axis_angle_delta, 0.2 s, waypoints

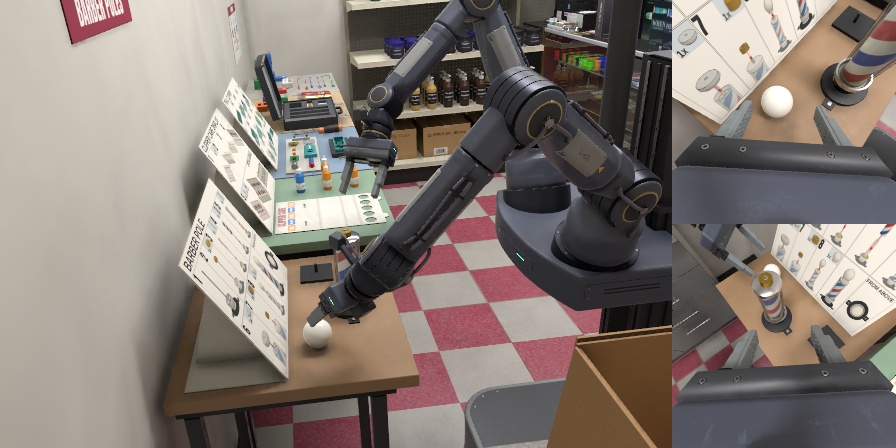R 511 -60 1026, 40 57 -72, 83 -56 0, 69. L 605 211 894, 42 -55 -72, -82 -57 -5, 82. Base. Camera 628 1132 1504, -4 -91 -42, -99 9 -8

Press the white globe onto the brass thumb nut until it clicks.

left position: 0.3 1.0 -1.2; rotation: -0.58 -0.01 0.82 6.3
base: 0.0 0.0 0.0
